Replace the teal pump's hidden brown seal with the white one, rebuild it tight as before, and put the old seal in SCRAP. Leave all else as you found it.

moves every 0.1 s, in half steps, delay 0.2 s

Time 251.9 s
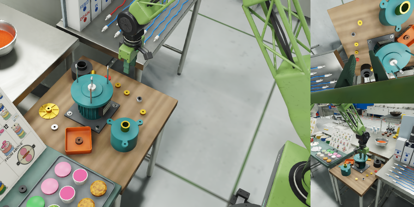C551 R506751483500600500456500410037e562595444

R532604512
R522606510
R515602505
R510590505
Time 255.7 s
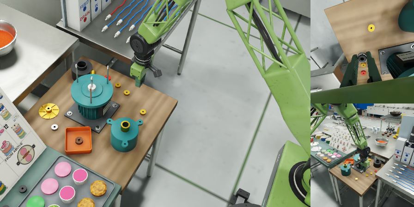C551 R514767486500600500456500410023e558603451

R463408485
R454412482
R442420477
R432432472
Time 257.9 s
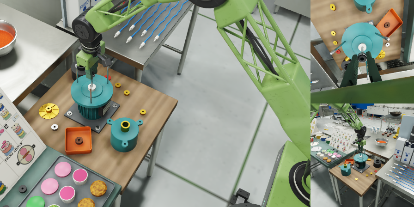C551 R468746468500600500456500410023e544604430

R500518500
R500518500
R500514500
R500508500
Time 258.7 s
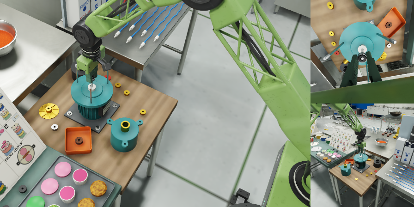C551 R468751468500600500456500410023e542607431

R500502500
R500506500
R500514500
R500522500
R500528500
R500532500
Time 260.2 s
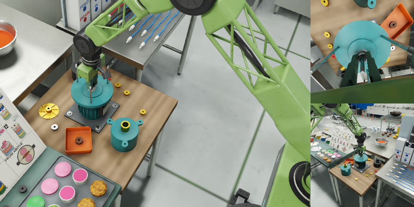C551 R468761468500600500456500410023e538612433

hold
R500484500
R499460501
R500436500
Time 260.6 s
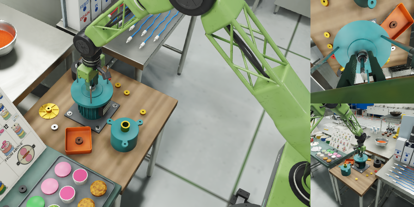C551 R468761468500600500456500410032e538612433

R500424500
R502432509500500500509
R508452527
R512480556
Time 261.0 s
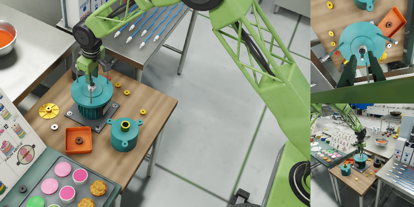C551 R468747468499600500456500410032e544604430

R518504583
R524524599
R524540599
R523556592
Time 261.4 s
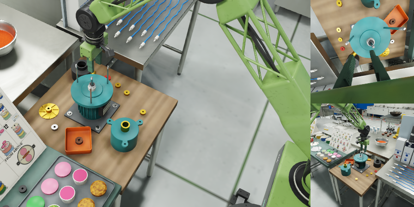C551 R471744483500600500456500410041e547606440

R519568585
R517578576
R515586565
R512594553
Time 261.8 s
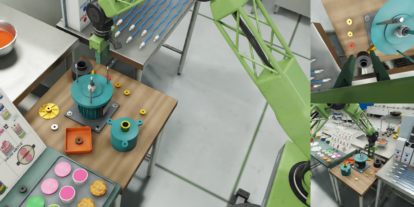C551 R476757502500600499456499410041e546618454

R510600542
R507600532
R504596520
R504580510
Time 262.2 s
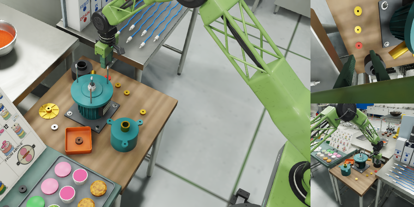C551 R478778513500600499456499410041e541634465

R501556504
R500532500
R500518500
R500508500
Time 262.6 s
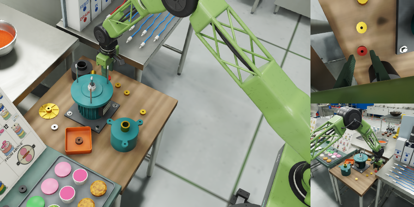C551 R479793515500600500456500410041e538643469

R500502500
hold
hold
R500514500
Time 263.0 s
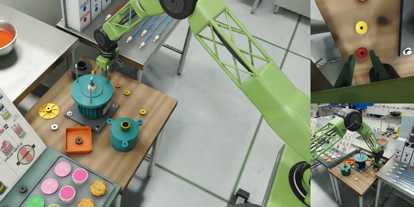C551 R479795515500600500456500410041e538644469

R500526500
R500526500
R500516500
hold
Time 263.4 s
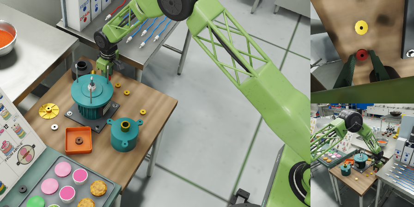C551 R479799515500600500456500410041e537647470

hold
R500500500500500500460
hold
hold
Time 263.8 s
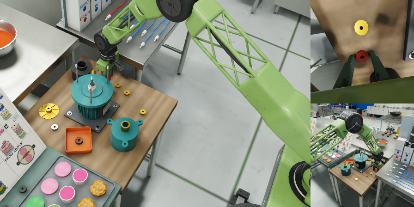C551 R479800515500600500456500410040e537648470

hold
hold
hold
hold
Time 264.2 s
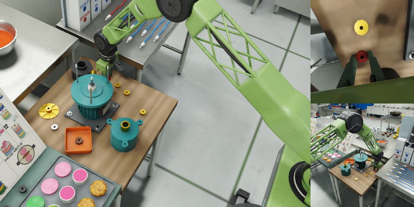C551 R479800515500600500456500410031e536648470

hold
R500488500
R500472500
R501442499
R499416496
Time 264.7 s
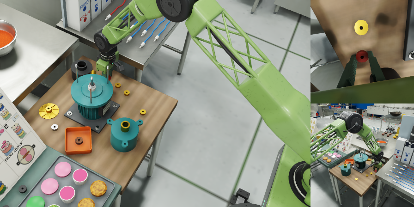C551 R479799515500600500456500410031e537646469

R496398490
R497396484
R496396474
R494398466
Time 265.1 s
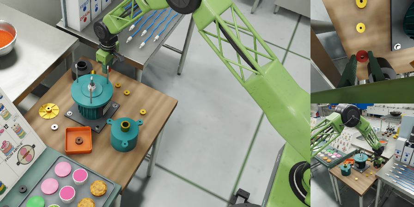C551 R478780514499600500456500410031e542631464

R489404454
R485412444
R483422430
R481436418
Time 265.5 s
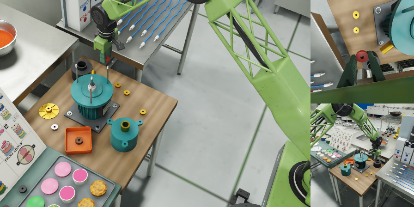C551 R477758505499600500456500410031e547616453

R480452411
R477466405
R474480405
R480494411
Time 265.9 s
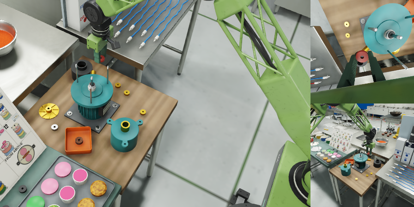C551 R472745487500600500456500410031e547606439

R484502434
R490504455
R494508478
R498512491
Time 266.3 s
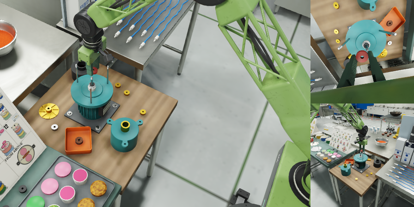C551 R468744470500600500456500410031e545603430

hold
hold
hold
R500502503
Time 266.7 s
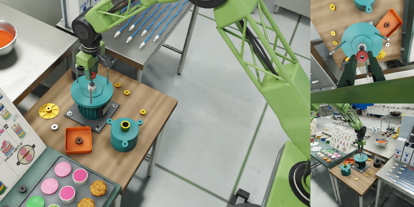C551 R468745468500600500456500410031e544604430

R500506503
R500512500
R500516500
R500518500
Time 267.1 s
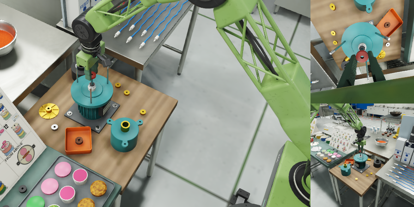C551 R468746468500600500456500410031e544604430

R500518500
R500514500
R500508500
hold
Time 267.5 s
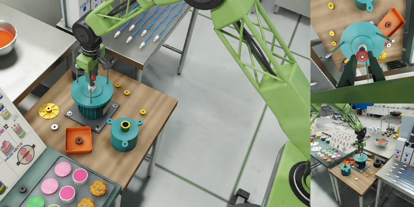C551 R468750468500600500456500410031e542606431

R500508500501502499500
hold
hold
R501502499
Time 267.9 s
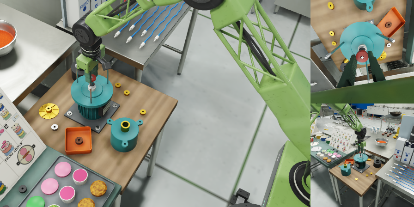C551 R468750468500600500455500411031e542606431

R501498499
hold
hold
R500506500
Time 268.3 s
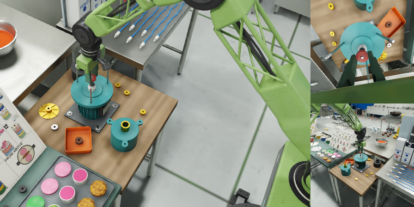C551 R468749468500600500455500411031e542606431

R500508500
R500506500
R500502500
hold
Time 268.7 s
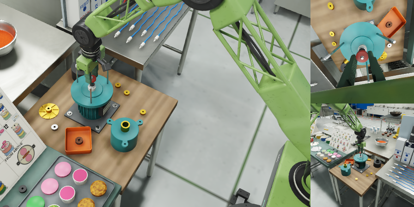C551 R468750468500600500455500411031e542606431

hold
R500502500
R500506500
R500514500
R500520500
R500524500
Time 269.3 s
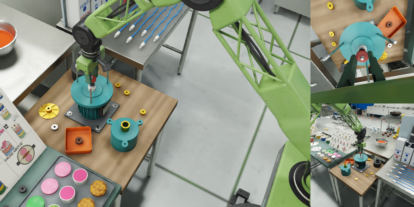C551 R468752468500600500455500411031e541607431

R500522500
R500516500
R500510500
hold
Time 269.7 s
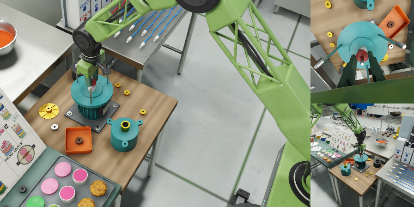C551 R468756468500600500455500411031e539610432

hold
R500502500500500500510
hold
hold
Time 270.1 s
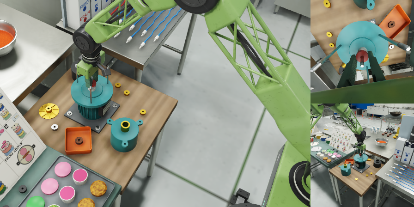C551 R468757468500600500455500411031e539610432

hold
R500490500
R500472500500502500500
R500454500500504500500
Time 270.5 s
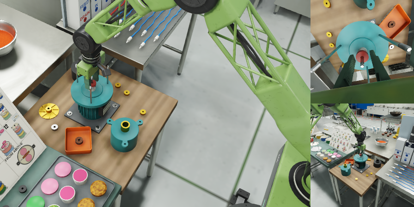C551 R468757468500600500455500411041e540610432

R500440500500506500500
R489434499499506499492
R470436497499506499500
R445444495500506500500
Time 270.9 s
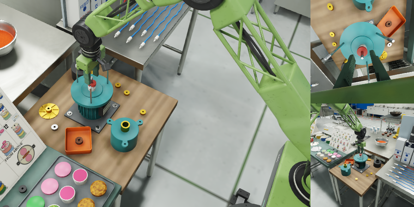C551 R468746468500600500452500412041e544604430

R423452491500506500500
R407474489500506500500
R399502488500506500500
R403530490500506500500
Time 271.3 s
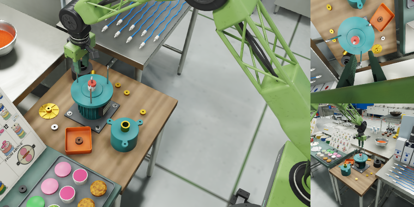C551 R454734467500600500448500415033e539607426

R414556491501506501500
R430576490501506501500
R445590492499506501500
R459600496499506501500
